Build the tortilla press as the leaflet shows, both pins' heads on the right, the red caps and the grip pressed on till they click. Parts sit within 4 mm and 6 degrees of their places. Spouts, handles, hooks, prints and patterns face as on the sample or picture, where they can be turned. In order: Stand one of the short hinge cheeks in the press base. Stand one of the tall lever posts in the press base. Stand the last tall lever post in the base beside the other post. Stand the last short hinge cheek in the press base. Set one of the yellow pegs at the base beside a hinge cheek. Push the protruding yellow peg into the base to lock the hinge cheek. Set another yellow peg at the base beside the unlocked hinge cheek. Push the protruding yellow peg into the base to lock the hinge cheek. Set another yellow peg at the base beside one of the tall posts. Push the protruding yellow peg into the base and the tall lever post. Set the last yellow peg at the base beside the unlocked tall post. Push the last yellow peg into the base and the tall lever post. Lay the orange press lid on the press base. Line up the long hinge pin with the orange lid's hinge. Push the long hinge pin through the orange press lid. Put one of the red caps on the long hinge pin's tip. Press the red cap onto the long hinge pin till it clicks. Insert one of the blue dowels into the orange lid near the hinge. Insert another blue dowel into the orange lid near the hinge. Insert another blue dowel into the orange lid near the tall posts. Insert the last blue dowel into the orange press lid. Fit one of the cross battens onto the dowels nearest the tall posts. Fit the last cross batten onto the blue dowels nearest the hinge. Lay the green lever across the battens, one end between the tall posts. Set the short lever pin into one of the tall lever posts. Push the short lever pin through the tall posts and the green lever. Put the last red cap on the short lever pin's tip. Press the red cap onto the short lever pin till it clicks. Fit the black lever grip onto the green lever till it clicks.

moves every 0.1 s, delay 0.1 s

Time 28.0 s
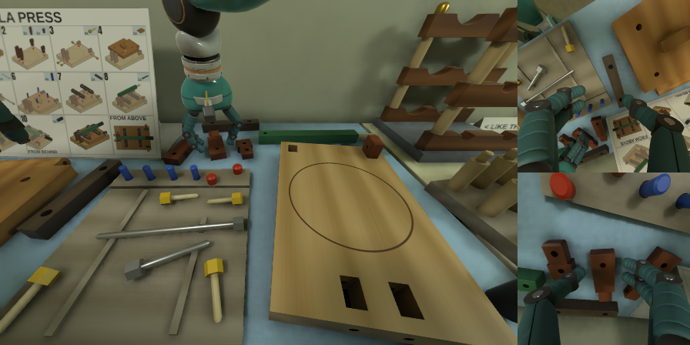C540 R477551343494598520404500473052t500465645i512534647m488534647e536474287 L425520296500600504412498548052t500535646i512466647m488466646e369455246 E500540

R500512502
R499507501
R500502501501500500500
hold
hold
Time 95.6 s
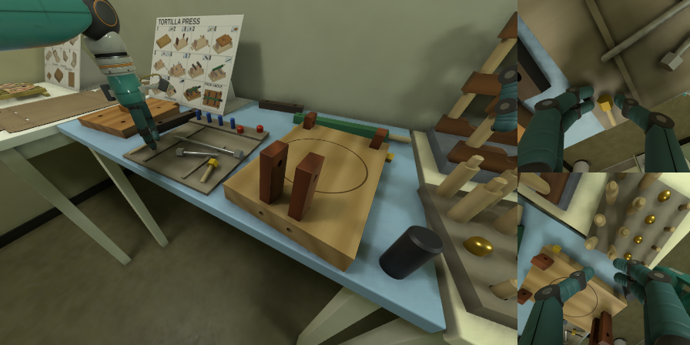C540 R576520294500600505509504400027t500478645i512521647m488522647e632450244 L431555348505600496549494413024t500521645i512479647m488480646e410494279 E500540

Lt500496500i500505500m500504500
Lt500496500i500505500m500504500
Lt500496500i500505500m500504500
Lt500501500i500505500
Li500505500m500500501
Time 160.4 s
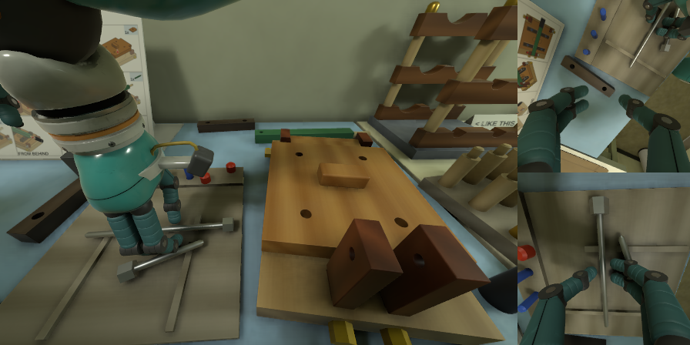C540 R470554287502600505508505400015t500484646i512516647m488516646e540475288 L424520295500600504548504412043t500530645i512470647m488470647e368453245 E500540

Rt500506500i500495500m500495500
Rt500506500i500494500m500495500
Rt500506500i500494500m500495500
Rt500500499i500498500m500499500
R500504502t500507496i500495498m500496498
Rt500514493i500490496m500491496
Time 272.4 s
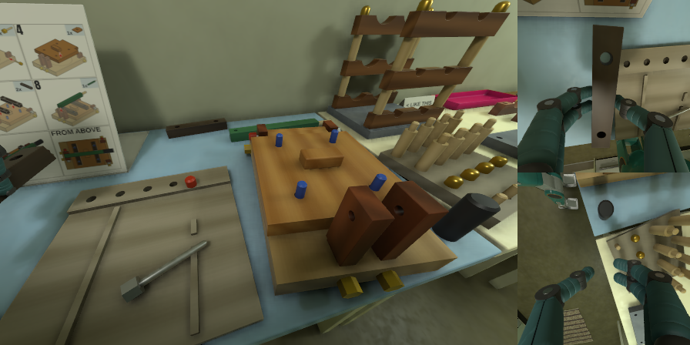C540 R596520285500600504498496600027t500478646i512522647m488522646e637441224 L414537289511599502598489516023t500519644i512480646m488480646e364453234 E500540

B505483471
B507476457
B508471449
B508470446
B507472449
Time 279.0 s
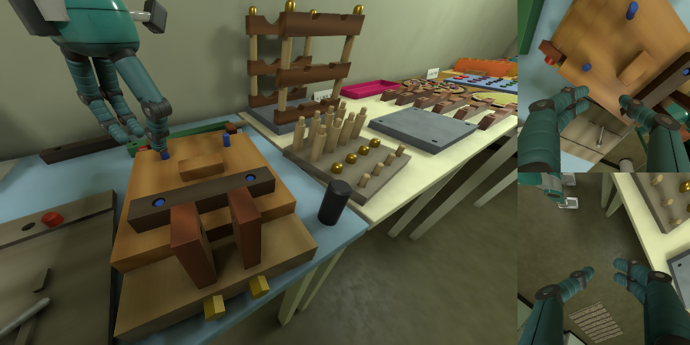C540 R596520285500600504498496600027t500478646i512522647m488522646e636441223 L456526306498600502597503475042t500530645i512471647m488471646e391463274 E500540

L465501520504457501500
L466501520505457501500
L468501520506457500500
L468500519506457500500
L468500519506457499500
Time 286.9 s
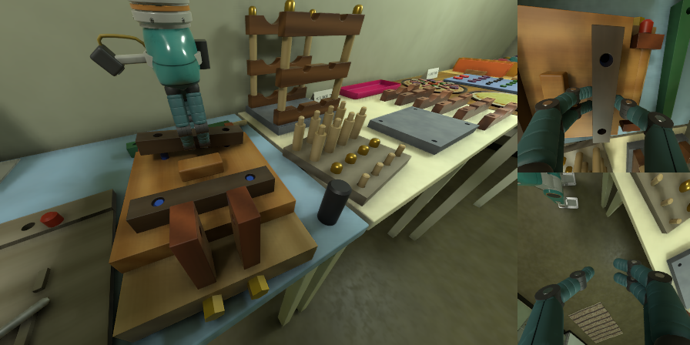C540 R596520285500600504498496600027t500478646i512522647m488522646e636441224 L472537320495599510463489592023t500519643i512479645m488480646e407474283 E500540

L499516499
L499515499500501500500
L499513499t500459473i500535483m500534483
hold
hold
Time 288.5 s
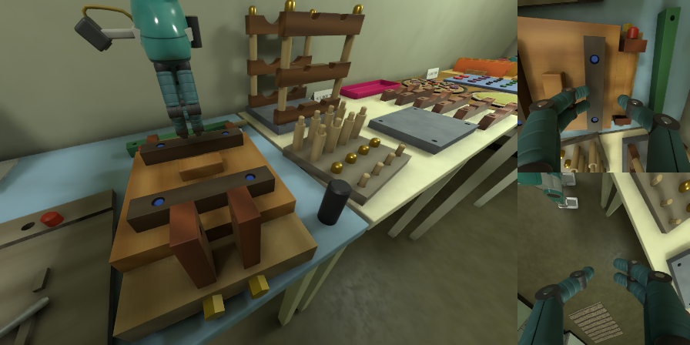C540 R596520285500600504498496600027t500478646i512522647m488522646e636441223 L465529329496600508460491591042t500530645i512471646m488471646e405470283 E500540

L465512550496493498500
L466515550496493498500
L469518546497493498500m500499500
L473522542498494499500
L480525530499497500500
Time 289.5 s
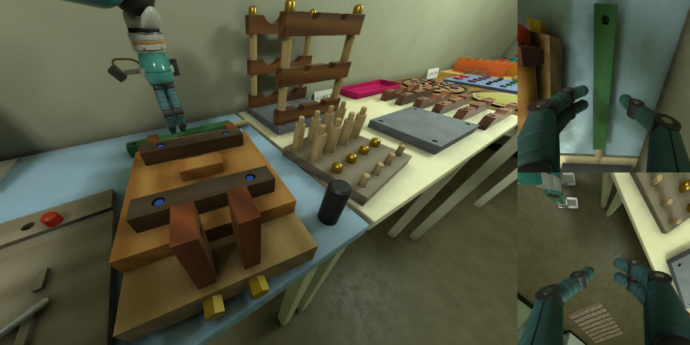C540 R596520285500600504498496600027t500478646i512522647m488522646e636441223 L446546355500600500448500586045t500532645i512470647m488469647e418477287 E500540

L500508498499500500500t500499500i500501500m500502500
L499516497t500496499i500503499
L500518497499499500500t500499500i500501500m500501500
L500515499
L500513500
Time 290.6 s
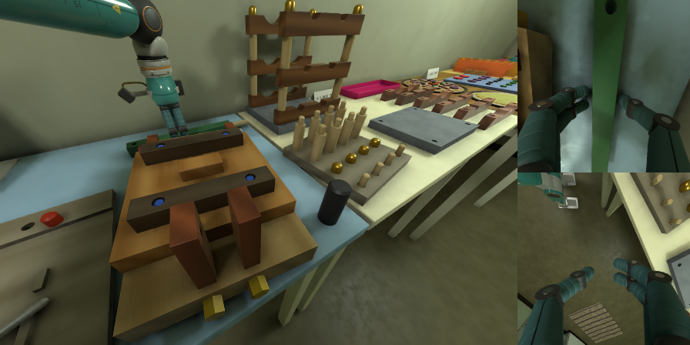C540 R596520285500600504498496600027t500478646i512522647m488522646e636441223 L446556354500600499448501585041t500530645i512472646m488471647e421482287 E500540

Lt500495500m500505500
Lt500495500i500505500m500505500
Lt500495500i500505500m500505500
Lt500495500i500505500m500505500
Lt500501500i500505500m500505500
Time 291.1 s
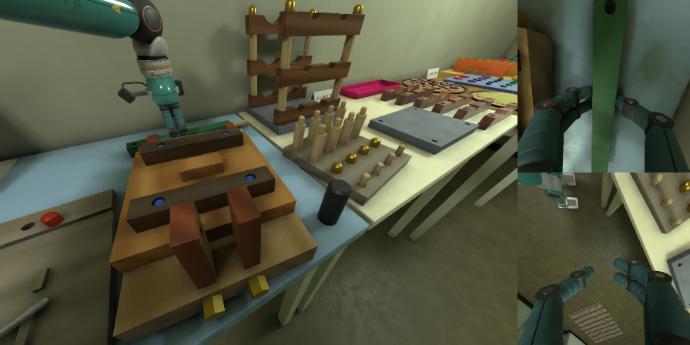C540 R596520285500600504498496600027t500478646i512522647m488522646e636441223 L446556354500600499448501585028t500523646i512478647m488478647e421482287 E500540

Lt500491497i500506498m500507498
Lt500473487i500520492m500520492
Lt500458473i500531484m500531484
Lt500456470i500534482m500535482
Li500535481m500535481
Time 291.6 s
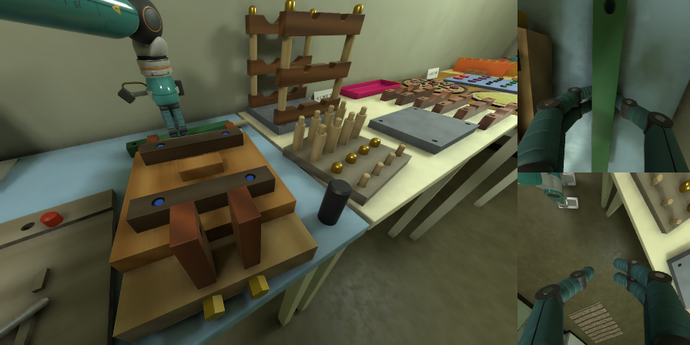C540 R596520285500600504498496600027t500478646i512522647m488522646e636441223 L445556354500600499448501585023t500520644i512480646m488480646e421482287 E500540

Lt500458472m500536481
Li500536481
hold
L500498500
L500487500
L500474500
L500458500
L500449499
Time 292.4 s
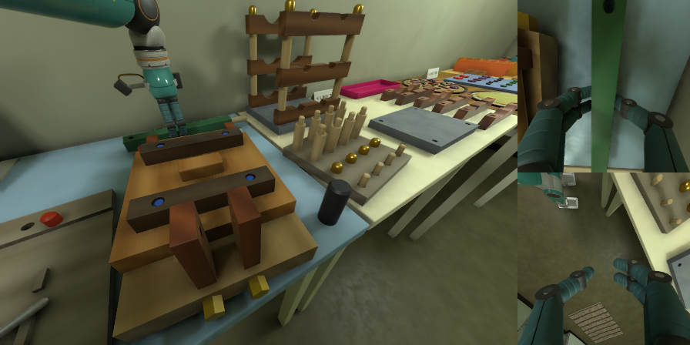C540 R596520285500600504498496600027t500478646i512522647m488522646e636441223 L446549354500600499448501585023t500520644i512480646m488480646e417477287 E500540

L500454500
L500468500
L500483500
hold
hold
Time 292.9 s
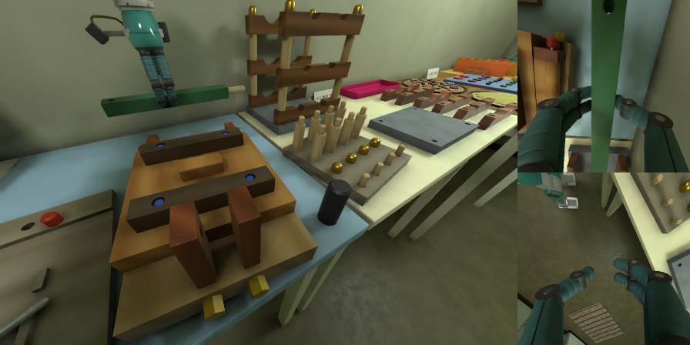C540 R596520285500600504498496600027t500478646i512522647m488522646e636441223 L445531354500600499448501585023t500520644i512480646m488480646e415470287 E500540

hold
B499500501
B492503509
B478506525
B463509541
B452512552
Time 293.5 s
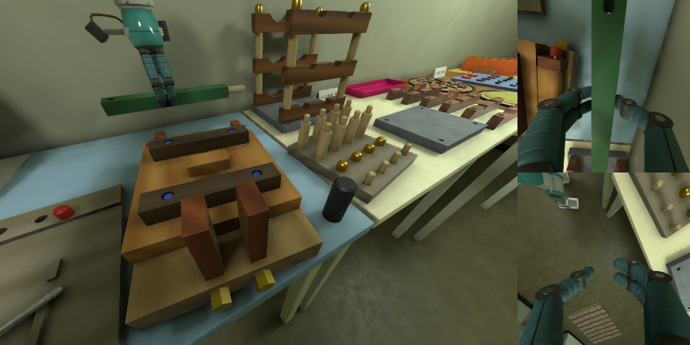C540 R596520285500600504498496600027t500478646i512522647m488522646e636440222 L445531354499600498448501585023t500520644i512480646m488480646e415469286 E500540

B447513556
B449512555
B458510547
B470508534
B485504517
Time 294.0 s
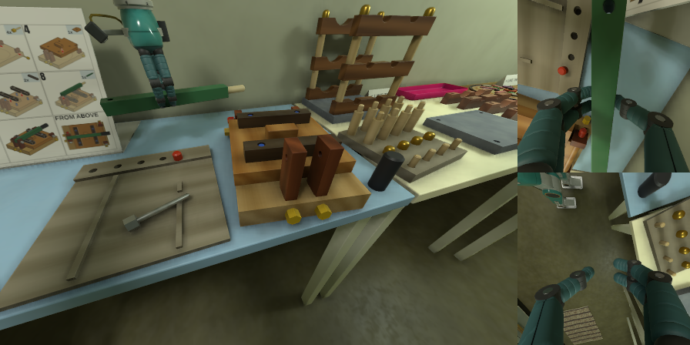C540 R596520285500600504498496600027t500478646i512522647m488522646e636441224 L446531354500600499448500585023t500520644i512480646m488480646e414470286 E500540

hold
hold
hold
hold
hold
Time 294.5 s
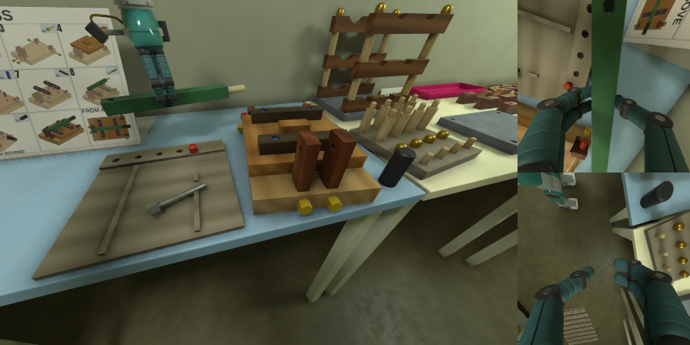C540 R596520285500600504498496600027t500478646i512522647m488522646e636441223 L446531354500600499448501585023t500520644i512480646m488480646e415470287 E500540

hold
Lt500459473m500536480
hold
hold
R491497508500502501500t500498500i500501500m500501500 L512496495500498499500
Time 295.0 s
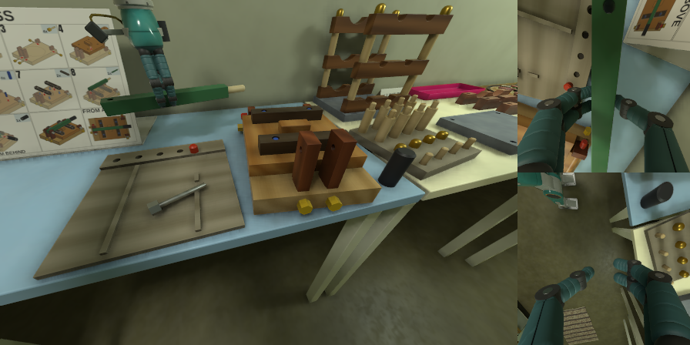C540 R596520285500600504498496600027t500478646i512522647m488522646e636441223 L445531354500600499448501585023t500520644i512480646m488480646e415470287 E500540

R480494519499505503500t500491500i500508500m500508500 L526493491500496497500
R470491530498512507500 L540491487501489492500
R464488537497519511500 L548489483500480487500
R460486540495526514500 L552487481498474482500
R459486540492530516500 L553486481497471479500
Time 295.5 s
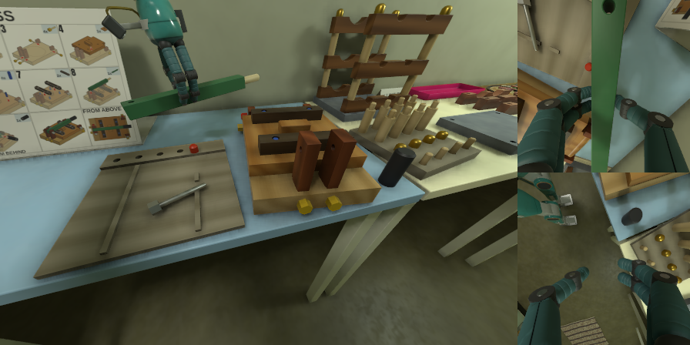C540 R582515299488599502521501598043t500469646i512529647m488529646e631443242 L465526348514599501431509572023t500520644i512480646m488480646e414471286 E500540

R460488540489532518500 L553488480494469477500
R460488540487533518500e481505534 L553487480491468475500
R460488540485533518500 L553487481488470475500
R460487540483532517500 L553487481487473476500
R460488540480530516500 L554489481487476478500
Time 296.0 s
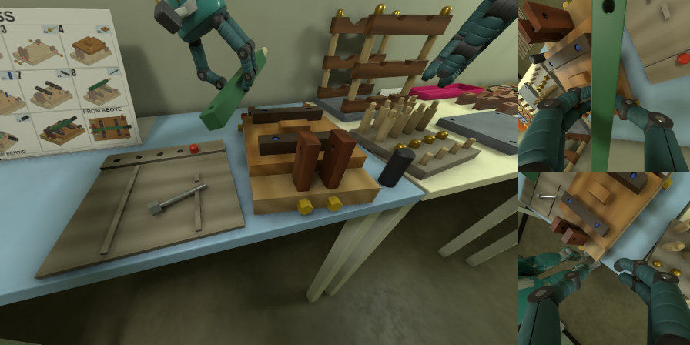C540 R557507323452588495569541559044t500469646i512530647m488530646e620447262 L498519337556583507417554516023t500520644i512480646m488480646e411480284 E500540

R460488541479528515500 L552488482488481481500
R460490540481524513500 L542490485491488487500
R460492537483519511500 L531492489495494493500
R465499526489512507500 L516496494498497497500
R473505515494507504500 L505499498
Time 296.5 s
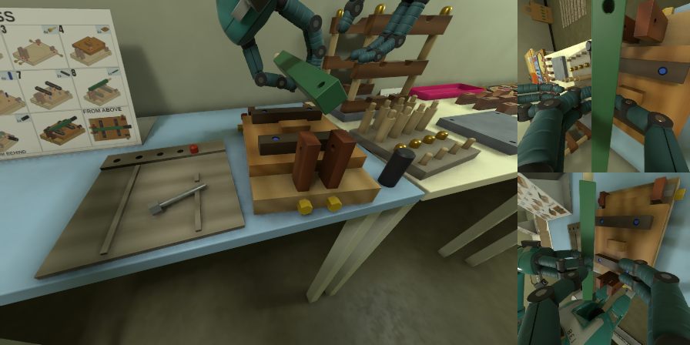C540 R535502343432573491572569512044t500469646i512530647m488530646e602455279 L518514330570571510430571491023t500520644i512480646m488480646e416485284 E500540

R485505507
hold
hold
hold
R493507499500500501500
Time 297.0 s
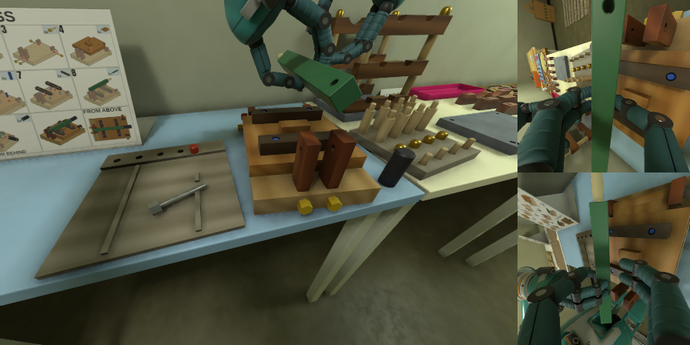C540 R531503345430571492571570509044t500469646i512530647m488530646e599456281 L519514330570571510430571491023t500520644i512480646m488480646e416485284 E500540

R486513499499500502500 Lt500459474i500536480m500537479
R484515498
R486513498500500501500
R487512498
R489510498
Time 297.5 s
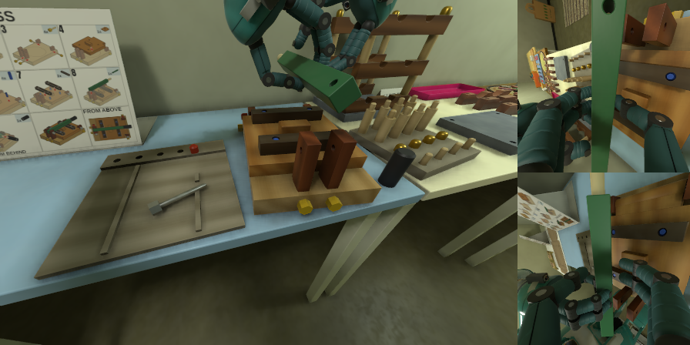C540 R524510344429570491569572508044t500469646i512530647m488530646e596461282 L519514330570571510430571491023t500520644i512480646m488480646e416485284 E500540

R493506499
hold
R500501500
hold
hold
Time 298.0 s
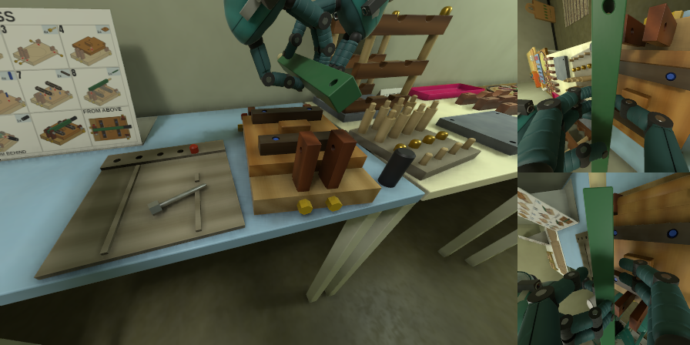C540 R522512344429570491569572508044t500469646i512530647m488530646e596462283 L519514330570571510430571491023t500520644i512480646m488480646e416485284 E500540

hold
Rt500506500i500495500m500495500
hold
Rt500506500i500495500
Rt500506500i500495500m500496500
Rt500506500i500495500m500496500
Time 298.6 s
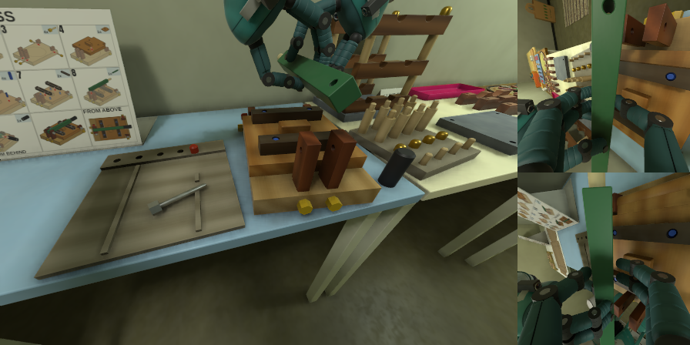C540 R522512344429570491569572508032t500476646i512524647m488525646e596462283 L519514330570571510430571491023t500520644i512480646m488480646e416485284 E500540

Rt500506500i500495500m500496500
Rt500501499i500495500m500496500
Ri500498500m500496500
Rt500500499i500500499m500496500
Ri500501500m500499500
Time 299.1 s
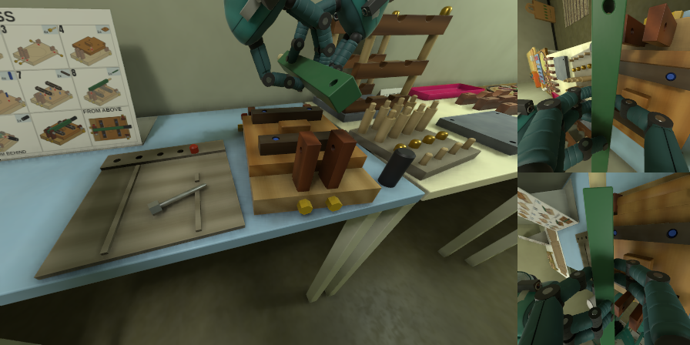C540 R522512344429570491569572508026t500477646i512521646m488520647e596462283 L519514330570571510430571491023t500520644i512480646m488480646e417485284 E500540

Rt500519493i500486495m500488496
Rt500535481i500472488m500475488
Rt500544469i500463480m500464480
Rt500543470m500465481
Rt500542471
L499499500t500459475
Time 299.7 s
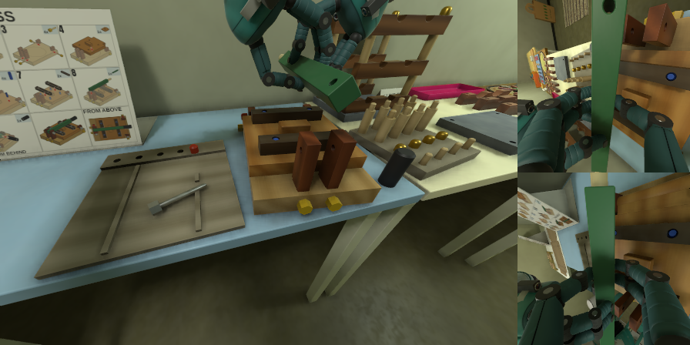C540 R522512344429570491569572508021t500481644i512519646m488519646e596462283 L519514330570571510430571491023t500520644i512480646m488480646e417485285 E500540

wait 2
Lt500477491i500520492m500521492
Lt500500499i500501500m500501500
Lt500501500i500499500m500499500
L500500500t500502500i500498500m500498500
Lt500502500i500497500m500497500
Lt500507500i500492500m500492500
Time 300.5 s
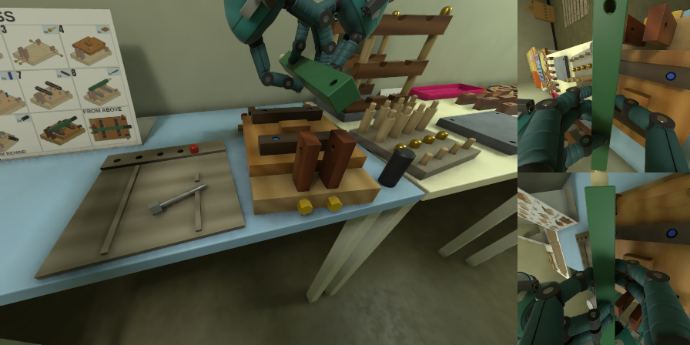C540 R522512344429570491569572508021t500481644i512519646m488519646e596462283 L519514330570571510430571491029t500523645i512478646m488477647e417485285 E500540

Lt500509501
Lt500506501
hold
Rt500541473i500463480
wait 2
L495496499
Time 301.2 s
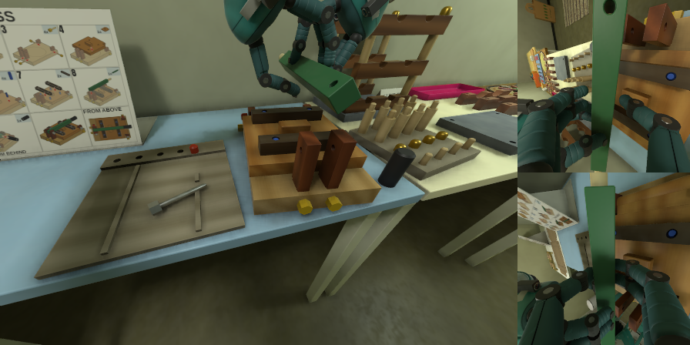C540 R522512344429570491569572508021t500481644i512519646m488519646e596462283 L519514330570571510430571491044t500531645i512470647m488470647e416485284 E500540

L487487498
L481481498
L480480497
L485485498
L493493499
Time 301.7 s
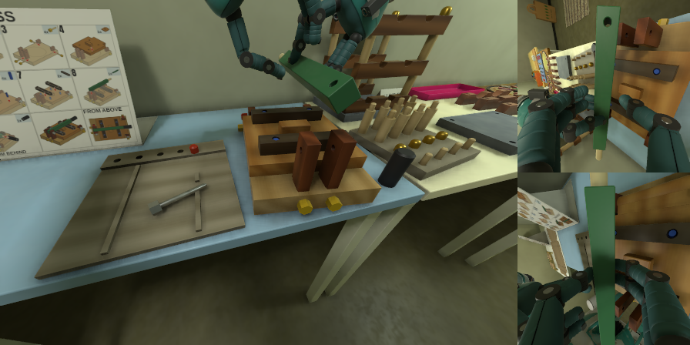C540 R522512344429570491569572508021t500481644i512519646m488519646e596462283 L510505329570571511430571491044t500531645i512470647m488470647e409481283 E500540

hold
hold
hold
R498504499501500494500 L487502495500500501500
R496508498502500487500 L473504489500501503500
R493506498503499475500 L459507483501503506500
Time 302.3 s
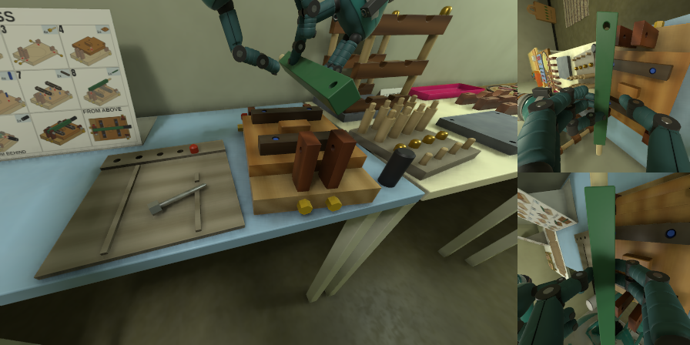C540 R521514344433574492573567509021t500481644i512519646m488519646e594459283 L506506328569572510429570491044t500531645i512470647m488470647e404481280 E500540

R494502499504500464500 L451509479503504511500
R495500499505500459500 L446509478504505515500
R497502499505500460500 L445510478503507517500
R498507500504500470500 L446510478502508518500
R498512500503500482500 L447509478502508520500
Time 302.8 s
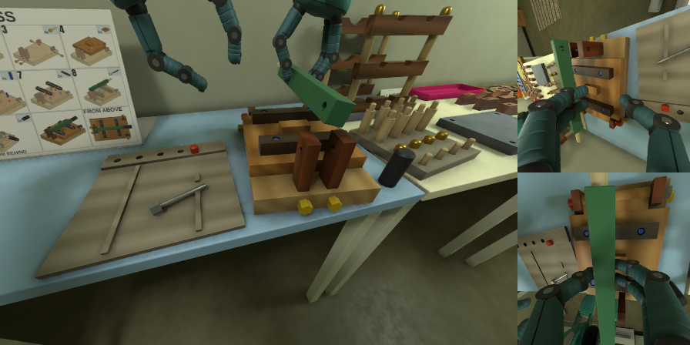C540 R520516343492600499599508512021t500481644i512519646m488519646e570444289 L478511316551586509414551502044t500531645i512470647m488470647e387474270 E500540

R500509500501500492500 L447509477502509521500
Rm500464480 L447509478502510520500
L447509478501509519500
L447510477500508518500
L447510478499508516500
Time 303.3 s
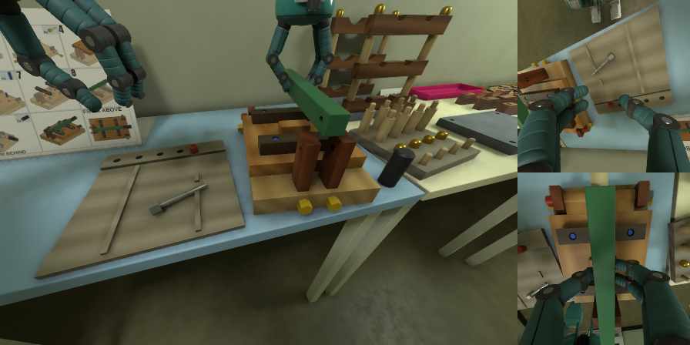C540 R520519344503600500599497512021t500481644i512519646m488519646e566444289 L448516304518598507403516519044t500531645i512470647m488470647e375464257 E500540

L449509479499507513500
R500500500 L458507482499504509500
L469505487499502505500
L483503494
L495501498500500501500
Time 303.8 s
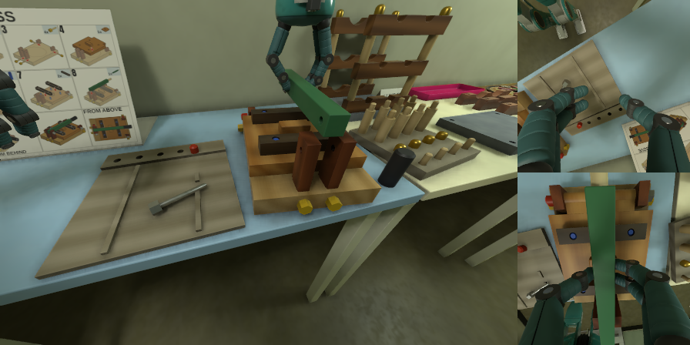C540 R520519344503600500599497512021t500481644i512519646m488519646e566444289 L425520294501600504404499527044t500531645i512470647m488470647e367459244 E500540

hold
hold
hold
R499504500500500499500
R499509500499500499500t500540474i500463479e494502501
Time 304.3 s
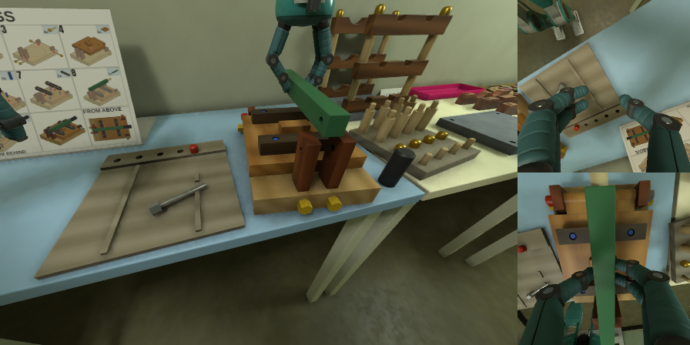C540 R520520344503600500599497512021t500481644i512519646m488519646e566445289 L425520294500600505404499527044t500531645i512470647m488470647e367459244 E500540

R500511500
R500510500
R500512499
R500515499
R500516500
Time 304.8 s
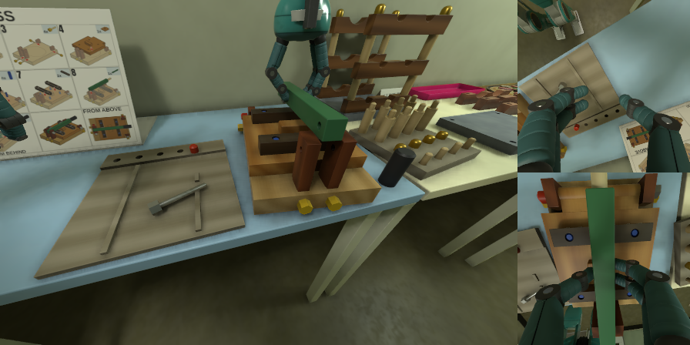C540 R520526343503600499599497512020t500481644i512519646m488518645e565448290 L425520294500600505404499527044t500531645i512470647m488470647e367459244 E500540

R500515500
R500510500
hold
Rt500541472i500464481m500466483
hold
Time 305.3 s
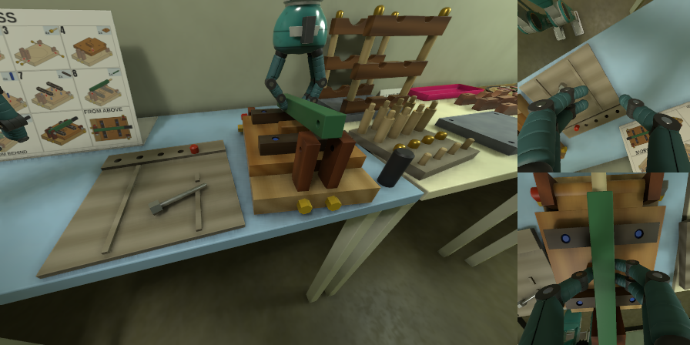C540 R520529344503600499599497512020t500481644i512519646m488518645e564449291 L425520294500600504404499527044t500531645i512470647m488470647e367459245 E500540

hold
R501504500
R501499500
R500494500
R500489500
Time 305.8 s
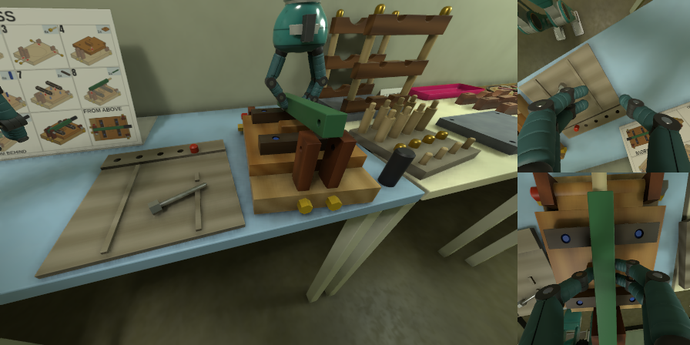C540 R520528344504600499599497512020t500482644i512519646m488519646e565448290 L425520294500600504404499527044t500531645i512470647m488470647e367459244 E500540

R500485500
R500486499m500464481
R500487500 L500501500
R500488501
hold
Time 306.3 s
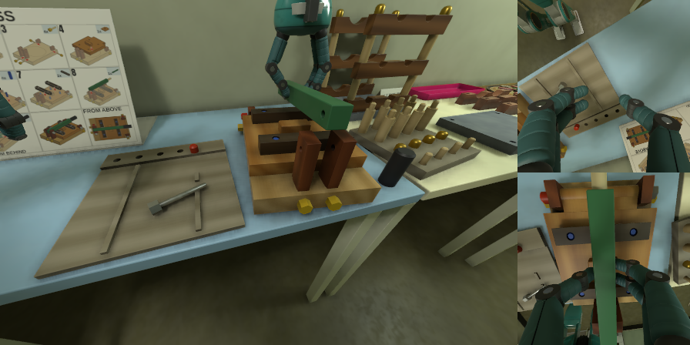C540 R520520344503600500599497512020t500482644i512519646m488519646e566445289 L425520294500600505404499527044t500531645i512470647m488470647e367458244 E500540

R500498500
hold
hold
R500502499506500499500e505490497
R500505498512499499500
R500507498509499500500
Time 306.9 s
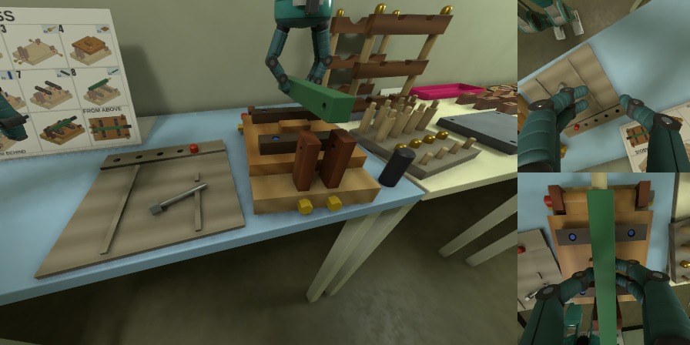C540 R520521344504600506599495512020t500482644i512519646m488519646e568441288 L425520294500600504404499527044t500531645i512470647m488470647e367458244 E500540

R500510498
R500514500
R500516500
R500517500
R500516500
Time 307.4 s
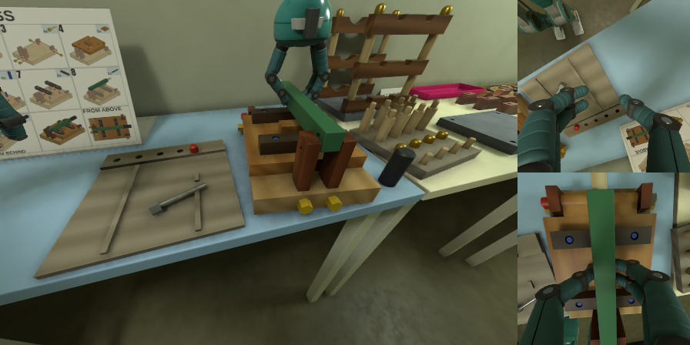C540 R520527343504599511599494512020t500482644i512519646m488519646e568444289 L425520294500600504404499527044t500531645i512470647m488470647e367458244 E500540

R500510499
hold
R500501500
hold
hold
hold
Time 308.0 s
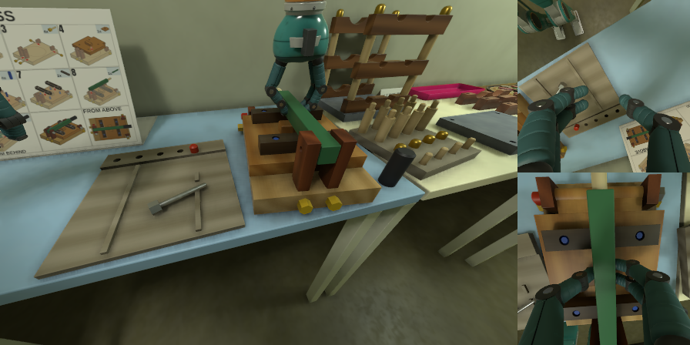C540 R520531343504599511599494512020t500482644i512519646m488519646e568446290 L425520294500600505404499527044t500531645i512470647m488470647e367459244 E500540

R500500501
R500499502
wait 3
R500499500
hold
R500498500
hold
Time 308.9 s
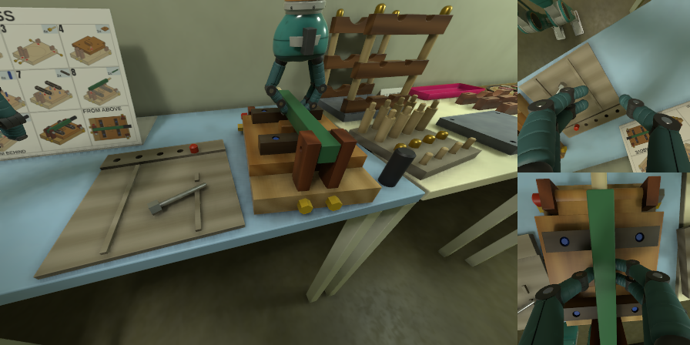C540 R520531344504599511599494512020t500482644i512519646m488519646e568446290 L425520294500600505404499527044t500531645i512470647m488470647e367459244 E500540

R500499500
hold
hold
Rt500523489i500480492m500480492 L490500495500499500500
R500501499t500499500i500499500m500499500 L479500489500496500500
Rt500499500i500501500m500501500 L467500483500487499500
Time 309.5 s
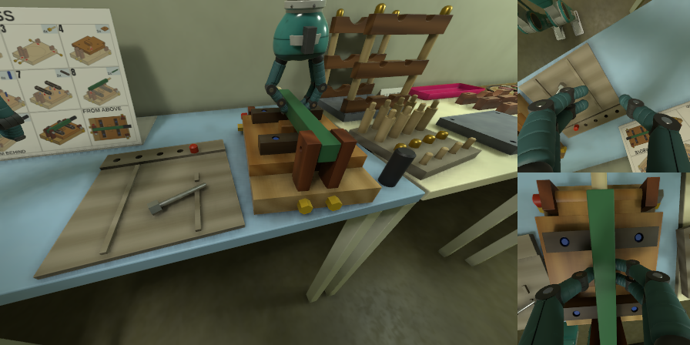C540 R520530344504599511599495512021t500481644i512520646m488519646e568446289 L422520292500600505403499525044t500531645i512470647m488470647e366456239 E500540

Rt500498500i500502500m500503500 L461501480500480499500
R500500500t500498500i500503500m500504500 L465501483500483499500
R500498500t500493500i500508500m500507500 L474500488500491499500
R500488500t500491501 L486500493
R497477497500499500500t500494501m500505500e499484497 L496500498499499500500
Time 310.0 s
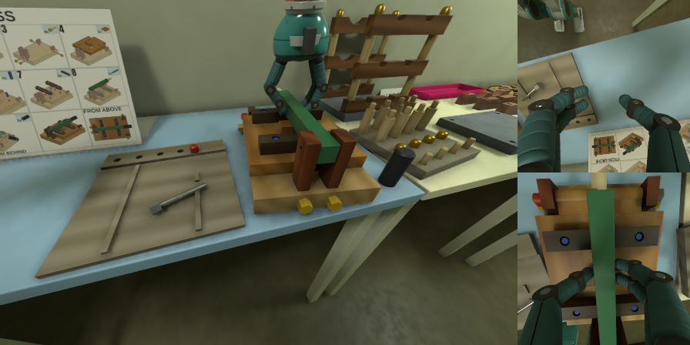C540 R520528344504599511599494512036t500473644i512527647m488526646e568445289 L405520284500600505400500502044t500531645i512470647m488470647e363444222 E500540

R485475488499491499500i500502500 L500500500
R472480478498481498500
R464494472496469497500
R462506471496461497500t500499500
R465512473496458497500e480508503
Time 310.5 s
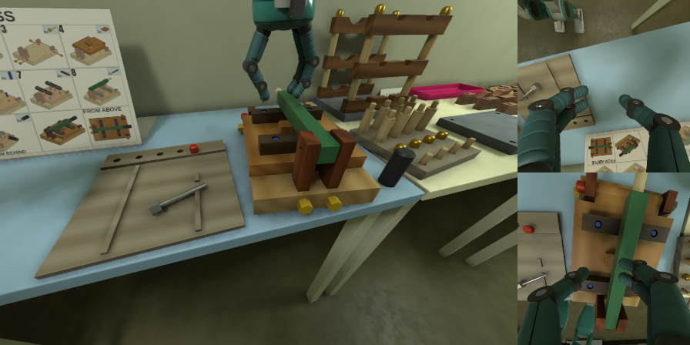C540 R508521334504600508588492546041t500471645i512529647m488529646e562441289 L405520284500600504400500501044t500531645i512470647m488470647e363444222 E500540

R467511475496457498500e479508502
R468510477495457499500e480510502
R470510477495457499500e481512501
R471512477496457499500e480514501
R469510478496457500500e479513500
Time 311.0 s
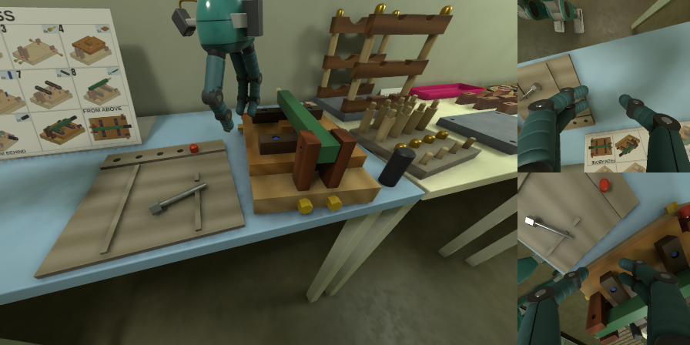C540 R488528319504600503519496598042t500470645i512529647m488529646e550446290 L405520284500600504400500501044t500531645i512470647m488470647e363444222 E500540

R468512476495457501500e477516499
R466513475496458501500e475516497
R463516473497459501500e471518495
R464524471496462501500e469523494
R474527479497474502500
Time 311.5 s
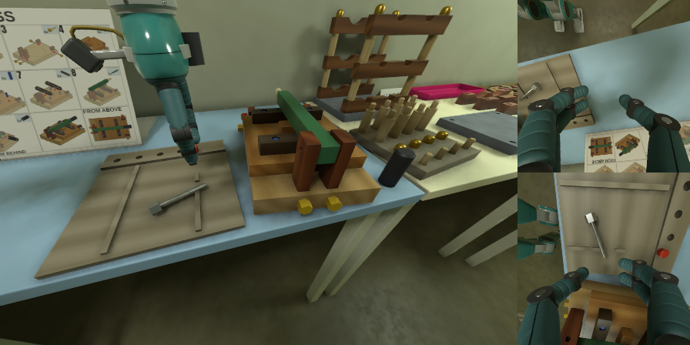C540 R471536307503600498450504587042t500470645i512529647m488529646e535457288 L405520284500600504400500501044t500531645i512470647m488470647e363444222 E500540

R487527489499488501500
R496518496500496501500
R499506499
hold
hold
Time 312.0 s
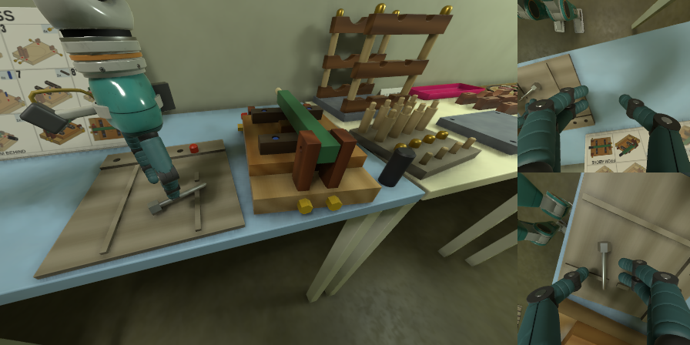C540 R465545302502600496435504576042t500470645i512529647m488529646e532462287 L405520284500600504400500501044t500531645i512470647m488470647e363444222 E500540

hold
hold
hold
R500501501
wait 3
R500503500500502500500t500508500i500491500m500492500
R501507500500503500500t500501500i500498500m500499500
